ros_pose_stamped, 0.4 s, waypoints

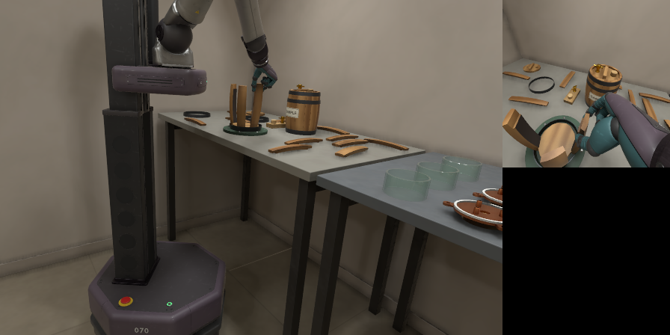R 354 235 993, -28 40 -87, 83 56 0, 17, tips 16 24 124, 16 67 125, 6 45 63, -10 43 56, -22 42 51. Base. Camera 331 -1135 1073, 1 96 -29, 100 1 6
pose: {position: {x: 0.3540, y: 0.2352, z: 0.9930}, orientation: {x: -0.452, y: -0.855, z: -0.118, w: 0.224}}
gripper: {position: 0.0170}
thumb: {thumb_x: 0.0163, thumb_y: 0.0236, thumb_z: 0.1242}
index: {index_x: 0.0164, index_y: 0.0667, index_z: 0.1252}
middle: {middle_x: 0.0062, middle_y: 0.0447, middle_z: 0.0626}
ring: {ring_x: -0.0100, ring_y: 0.0431, ring_z: 0.0556}
little: {little_x: -0.0220, little_y: 0.0419, little_z: 0.0506}
base: {forward: 0.0000, left: 0.0000, turn_left: 0.000}

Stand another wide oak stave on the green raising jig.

pose: {position: {x: 0.3504, y: 0.2401, z: 0.9843}, orientation: {x: -0.444, y: -0.865, z: -0.113, w: 0.205}}
gripper: {position: 0.0025}
thumb: {thumb_x: 0.0187, thumb_y: 0.0446, thumb_z: 0.1182}
index: {index_x: 0.0188, index_y: 0.0455, index_z: 0.1180}
middle: {middle_x: 0.0062, middle_y: 0.0449, middle_z: 0.0633}
ring: {ring_x: -0.0102, ring_y: 0.0434, ring_z: 0.0555}
little: {little_x: -0.0216, little_y: 0.0419, little_z: 0.0506}
